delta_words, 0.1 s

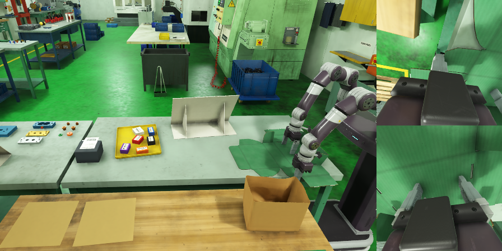R 620 829 1229, -7 100 -1, -13 0 99, 94. L 572 841 965, -7 100 0, -14 -1 99, 0. Base. Camera 1695, 1 49 87, 100 -2 0

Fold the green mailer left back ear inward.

R right 1 down 9 tipaway 0 open 1 L left 1 up 1 away 4 tipaway 0 open 1 B500500500
